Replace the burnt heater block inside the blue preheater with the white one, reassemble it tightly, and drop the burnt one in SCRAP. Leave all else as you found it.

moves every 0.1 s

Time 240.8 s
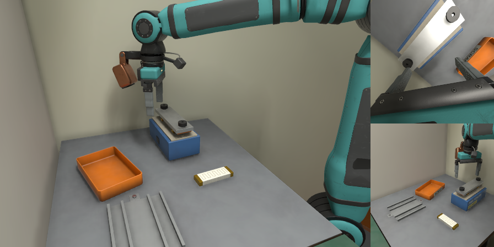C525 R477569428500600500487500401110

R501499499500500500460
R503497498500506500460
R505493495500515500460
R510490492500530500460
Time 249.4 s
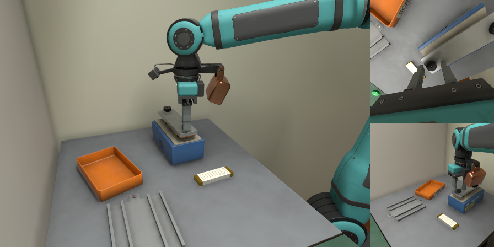C525 R501573404500600499494501600041

hold
hold
R501500500500500500475
hold
hold
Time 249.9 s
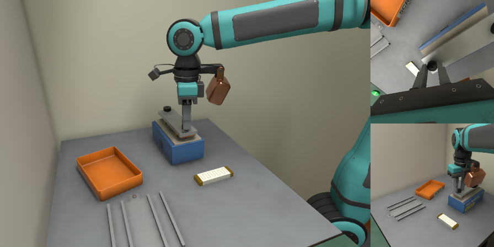C525 R501574404500600499494501600024

hold
R501500501
R501503500501497501500
R502505499501489501490
R502505499501468501500
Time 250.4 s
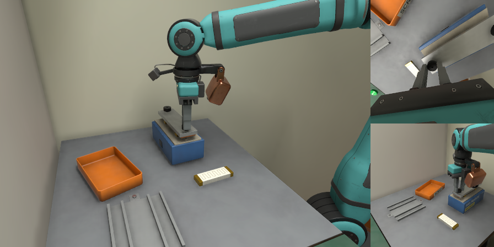C525 R501574404500600499489500599024

R502505499501447500500
R502505499501432500500
R502505499501425500500
R502505499501423500500
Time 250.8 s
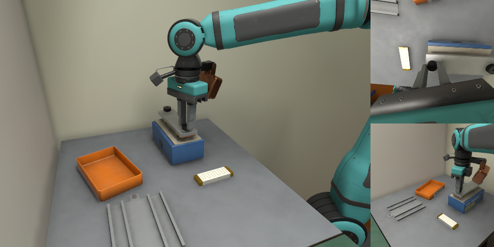C525 R501574404500600500435500576024

R502505499501423500500
R502505499501423500500
R502505499501423500500
R502505499500422500500
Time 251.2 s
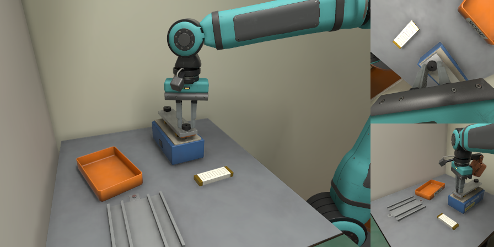C525 R501574404500600500400500504024

R502505499500422500500
R502505499500422500500
R502505499500423500500
R502505499500423500500
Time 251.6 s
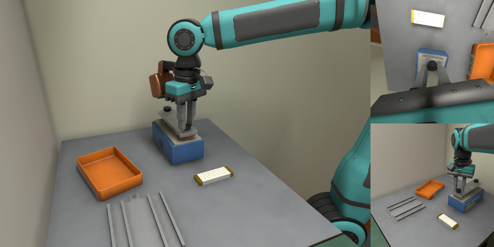C525 R501573404500600500430500428024

R502505499500423500500
R502505499500422500500
R502505499500422500500
R502505499500422499500
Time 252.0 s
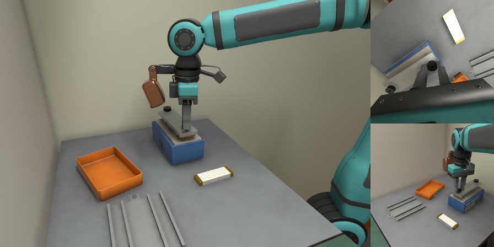C525 R501573404499600500517500401024

R502505499500423499500
R502505499500423499500
R502505499500423499500
R502505499501423500500
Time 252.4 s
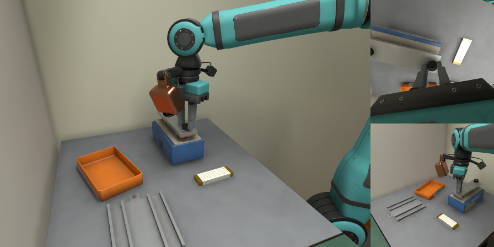C525 R501573404500600500584500446024

R502505499501423500500
R502505499501422500500
R502505499500422500500
R502505499500422500500
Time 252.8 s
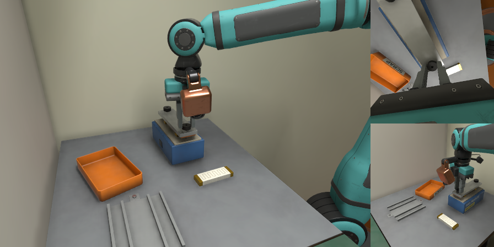C525 R501573404499600500599500516024

R502505499500423499500
R502505499500423500500
R502505499500430500500
R502505499500450500500
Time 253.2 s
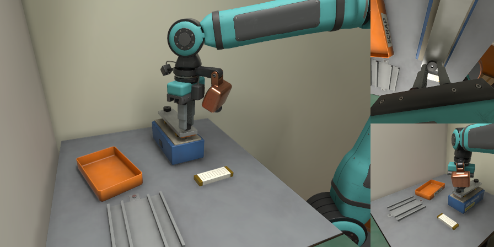C525 R501573404500600500556500583024

hold
hold
hold
hold
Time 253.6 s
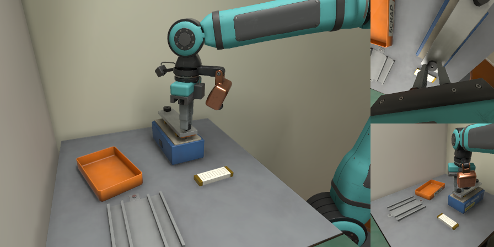C525 R501573404500600500535500594024

hold
R501499500500500500500
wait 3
R501502499500503500511
R502505499500509500500
R502505499500528500500
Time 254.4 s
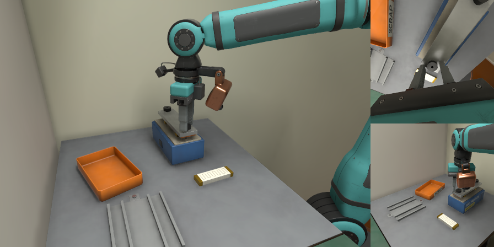C525 R501574404500600500536500593035

R501503500500548500500
R501500500500565500500
R501499500500572500500
R501499500500575500500
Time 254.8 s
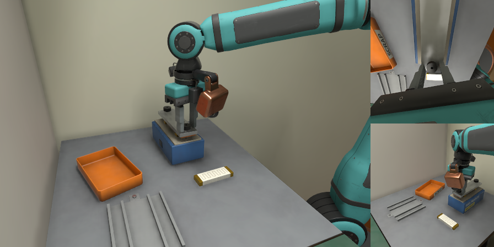C525 R501575404500600500583500556035

R501499500500576500500
R501499500500577500500
R501499500500577500500
R501499500500577501500
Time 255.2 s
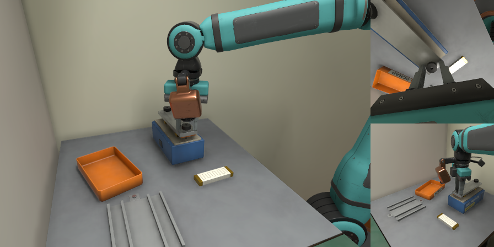C525 R501575404501600500597500477035

R501499500500576501500
R501499500500576501500
R501499499500576500500
R501499499500577500500
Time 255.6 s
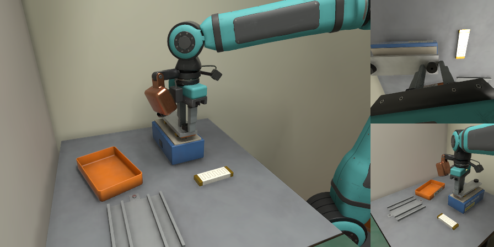C525 R501575404500600500549500413035

R501499499500577500500
R501499500500577501500
R501499500500576501500
R501499500500576500500
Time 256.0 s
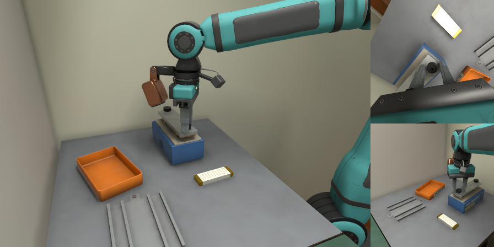C525 R501575404500600500469500405035

R501499500500576500500
R500499500500577500500
R501499500500577500500
R501499500500577500500
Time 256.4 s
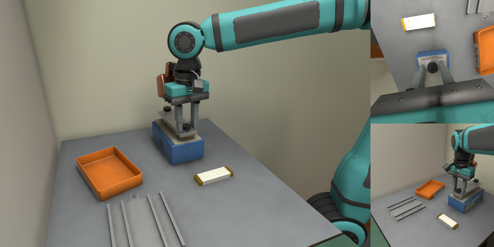C525 R501575404500600500409500459035

R501499500500576500500
R501499500500576500500
R501499500500576500500
R501499500500576500500
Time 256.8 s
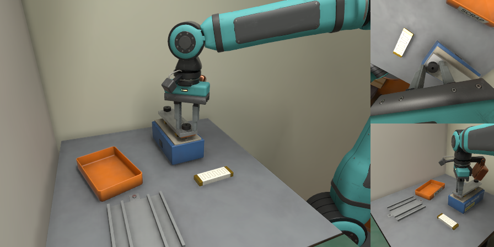C525 R502575404500600500408500540035

R501499500500577500500
R500499499500577500500
R501499499500573500500
R501499500500553500500
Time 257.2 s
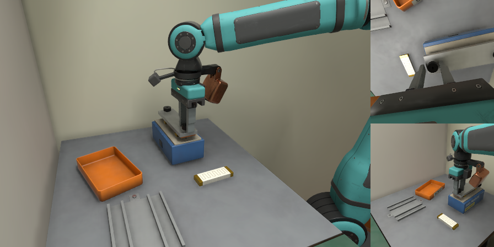C525 R501575404500600500467499594035

R501499500499531500500
hold
hold
hold
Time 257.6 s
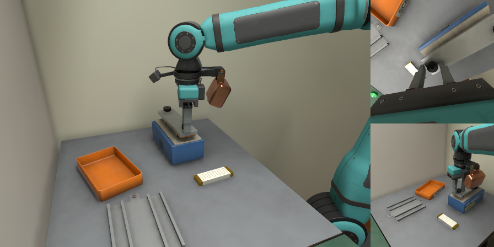C525 R501575404500600500493500600035

hold
R501499500500497500485
R500499500500491500500
R500498500500471500500
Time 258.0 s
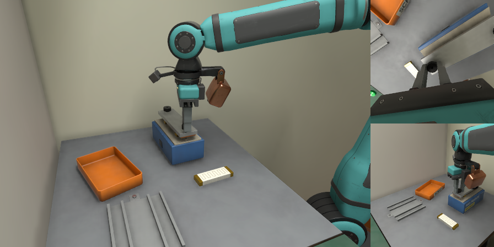C525 R501575404500600500489500599025

R500498500500451500500
R500498500500434500500
R501498500501427500500
R501498500501424500500
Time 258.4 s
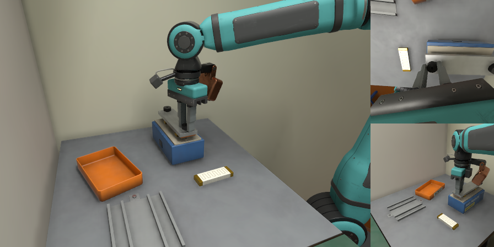C525 R501575404500600500429500571025

R501498499500423500500
R501498499500423500500
R501498499500423501500
R501498499500423501500
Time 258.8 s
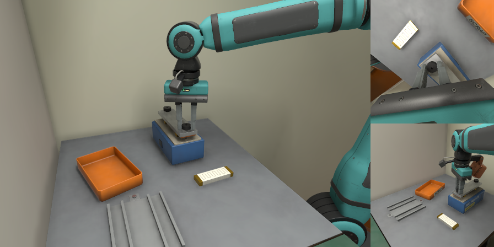C525 R501575404500600500400500496025

R502498499500423500500
R502497499500423500500
R502497499500423500500
R502497500500422500500
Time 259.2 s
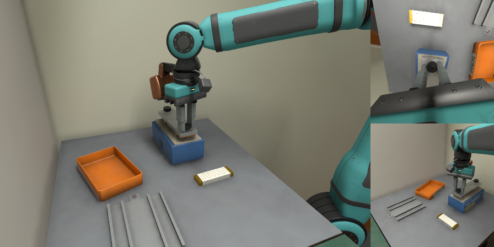C525 R501575404500600500435500424025

R502497500500422500500
R502497500500422500500
R502497500500423500500
R502497500500423500500
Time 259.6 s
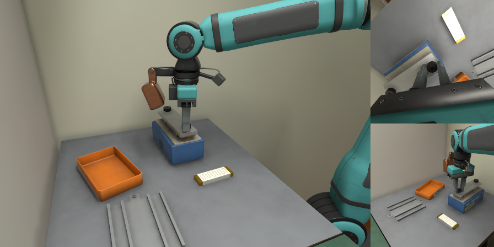C525 R501575404500600500513500401025

R502497500500423500500
R502497500500423500500
R502497501500423500500
R502497501500423500500
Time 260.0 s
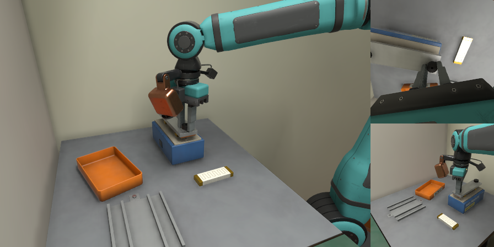C525 R501575403499600500582500443025

R502496501500423500500
R502496501501423500500
R501496501501423500500
R501496501501423500500
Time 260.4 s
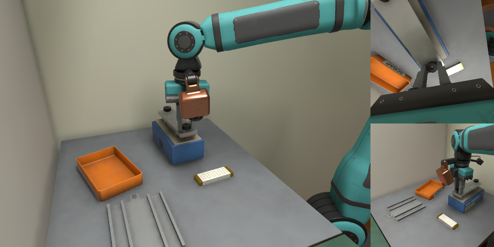C525 R501575403500600500598500522025

R501496501501423500500
R501496501501422500500
R501496501501426500500
R501496501501446500500
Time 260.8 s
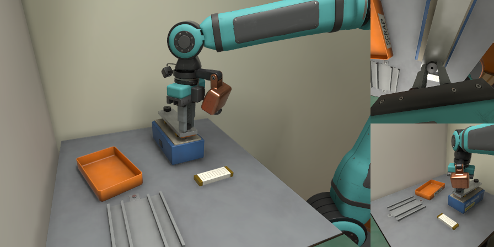C525 R501575404500600500551500586025

R500496501501469500500
hold
hold
hold
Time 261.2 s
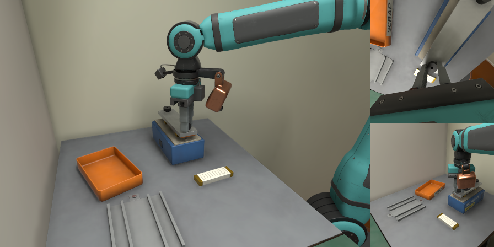C525 R501575404501600500535500594025

hold
R501499500500500500500
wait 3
R500498500500503500511
R500496500500509501500
R500496500500528501500
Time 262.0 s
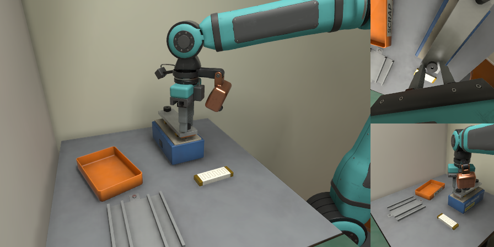C525 R501575404500600500537500593036

R501497500500549501500
R501499500500565500500
R501499500500573500500
R501500500500575500500
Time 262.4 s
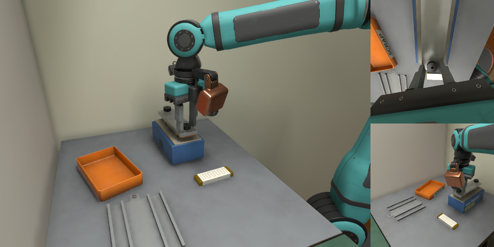C525 R501574404500600500582500557036

R501499500500576500500
R501499500500577500500
R501499500500577500500
R501499500500577500500
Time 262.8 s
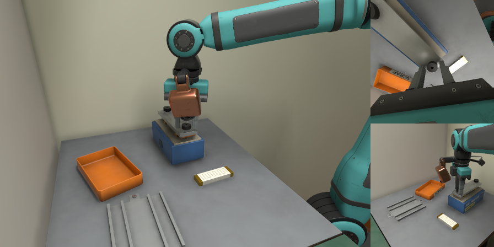C525 R501574404500600500599500488036

R501500500500576501500
R501499500500576501500
R501499500500576501500
R501499500500577500500
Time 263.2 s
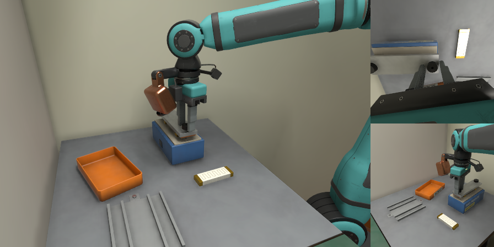C525 R501574404500600500549500413036

R501499500500577500500
R501500500500577500500
R501500499500576500500
R501500499500576500500
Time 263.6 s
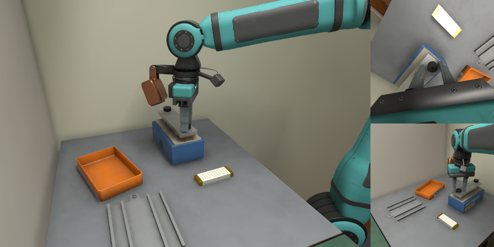C525 R501574404500600500469500405036

R501499500500576500500
R501499500500577500500
R501499500500577500500
R501499500501577500500
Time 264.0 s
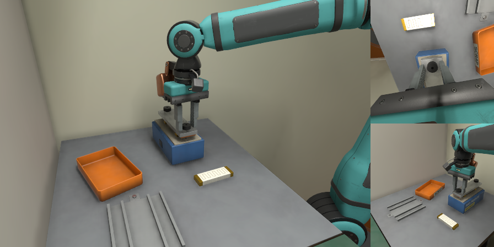C525 R501574404500600499409500459036

R501499500501576500500
R501499500500576500500
R501499500500576500500
R501499500500576500500
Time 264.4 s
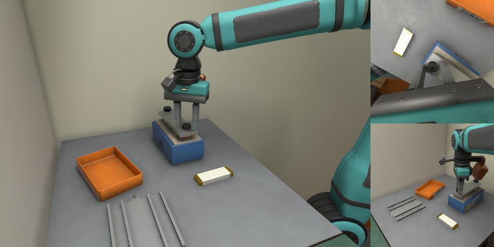C525 R501574404500600500408500540036

R501499500500577500500
R500500499500577500500
R501500499500573500500
R501500500500553500500
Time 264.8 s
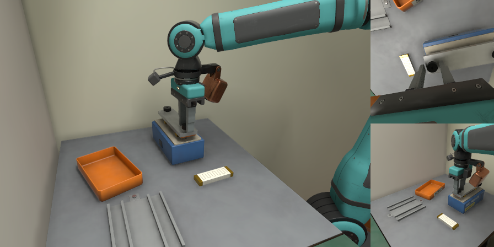C525 R501575404500600500467500594036

R501499500500531500500
hold
hold
hold
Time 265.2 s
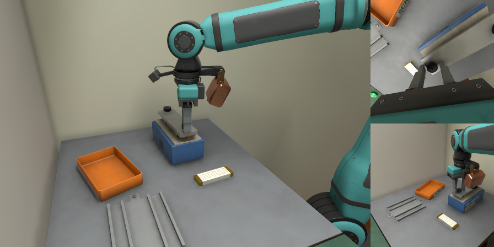C525 R501575404500600500493500600036

hold
R501499500500497500485
R501499500500491500500
R501499500500472500500
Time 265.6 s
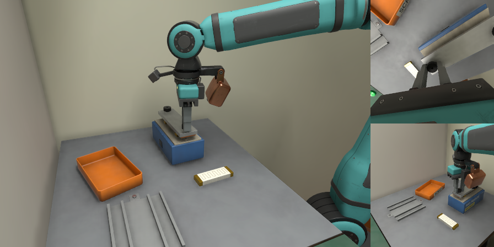C525 R501575404500600500489500599025

R501499500500451500500
R501498500500435500500
R501498500500428500495
R501498500500425500500
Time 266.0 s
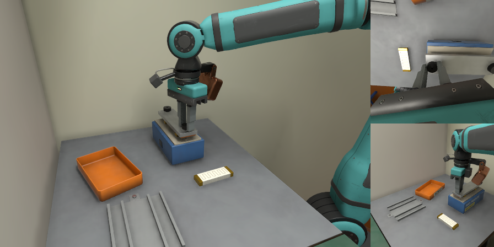C525 R501575404500600500430500571025

R501498500500424500500
R501498500500424500500
R501498500500424500500
R501498499500424500500
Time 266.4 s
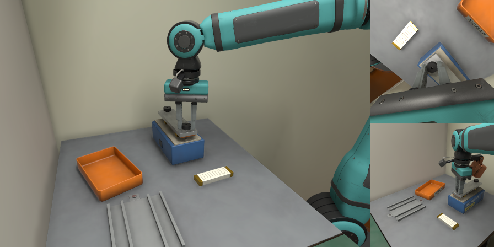C525 R501575404500600500400500497025

R501497499500424500500
R501497499500424500500
R501497499500425500500
R501497500500425500500
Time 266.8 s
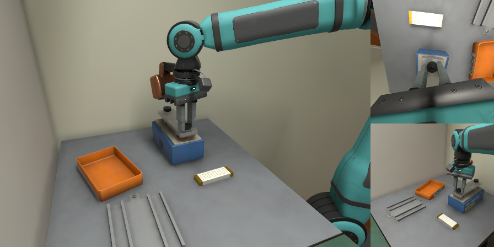C525 R501575404500600500434500425025

R501497500500428500500
R501497500500447500500
R501497500500469500500
hold
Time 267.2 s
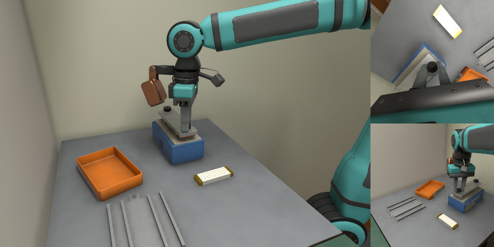C525 R501575404500600500484500401025

hold
hold
hold
R501497500500479500500
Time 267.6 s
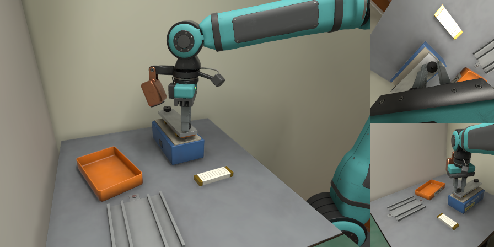C525 R501575404500600500486500401025

R501497500500459500500
R501497500500442500500
R501497500500436500500
R501497500500434500500
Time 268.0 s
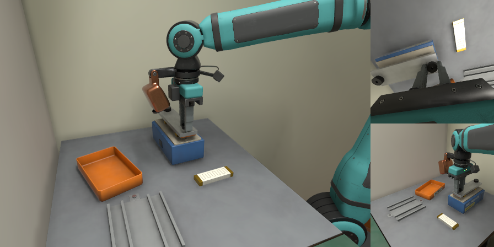C525 R501575404500600500543500410025

R501497500500433500500
R501497500500433500500
R501497500500432500500
R501497500500432500500
